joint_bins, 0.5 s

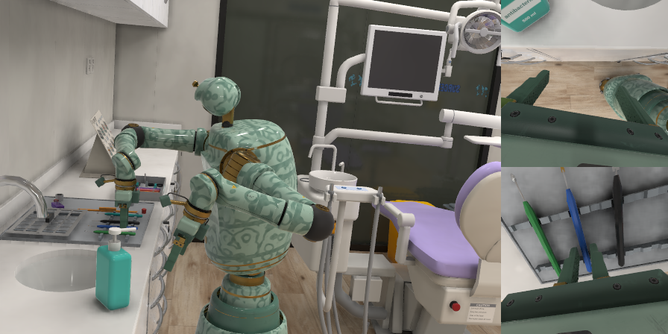R joints 105 8 -97 99 122 -100 130, 433 32 35, -1 0 -100, -14 -99 0, 19. L joints -54 56 79 139 121 -103 28, 304 445 82, 32 -12 -94, -34 -94 0, 110. Torso joints 231. Base. Camera 450 1788 600, -23 -95 -19, -97 21 9

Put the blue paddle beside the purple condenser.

128 128 128 128 128 128 128 0 128 128 128 128 128 128 128 255 128 128 128 128
